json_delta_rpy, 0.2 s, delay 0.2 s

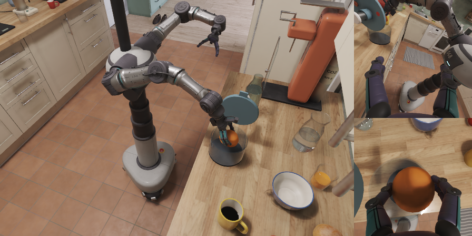R 543 -234 148, 54 -4 -84, -7 -100 1, 58, tips 0 -36 96, 8 32 97, -8 35 97. L 332 166 254, -6 -93 -35, -96 -4 28, 83, tips 0 50 96, 8 -49 97, -8 -49 97. Camera 551 -810 838, -25 63 -73, 93 36 -1

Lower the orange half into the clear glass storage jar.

{"right": {"position": {"x": 1.6, "y": 7.7, "z": -0.9}, "rotation": {"roll": 0.0, "pitch": -0.1, "yaw": 0.2}, "grip": 0.52}}
